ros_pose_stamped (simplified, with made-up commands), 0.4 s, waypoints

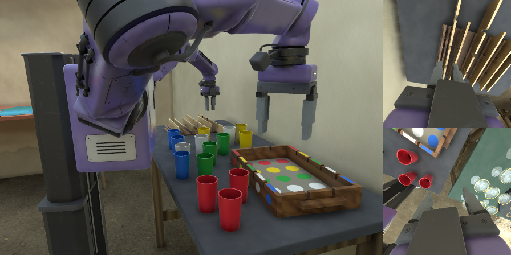R 400 -263 248, 0 0 -100, 74 -67 0, 75. L 400 731 121, 0 0 -100, -97 -25 0, 24. Base. Camera 183 -761 384, 7 97 -24, 100 -8 -3
right_pose: {position: {x: 0.3995, y: -0.2631, z: 0.2484}, orientation: {x: 0.914, y: 0.407, z: 0.001, w: 0.000}}
right_gripper: {position: 0.0750}
left_pose: {position: {x: 0.3997, y: 0.7312, z: 0.1208}, orientation: {x: -0.792, y: 0.611, z: -0.002, w: 0.001}}
left_gripper: {position: 0.0242}
base: {forward: 0.0000, left: 0.0000, turn_left: 0.000}

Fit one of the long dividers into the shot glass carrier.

right_pose: {position: {x: 0.3994, y: -0.2630, z: 0.2483}, orientation: {x: 0.914, y: 0.407, z: 0.001, w: 0.001}}
left_pose: {position: {x: 0.3983, y: 0.7314, z: 0.0490}, orientation: {x: -0.792, y: 0.611, z: -0.002, w: 0.001}}
left_gripper: {position: 0.0216}
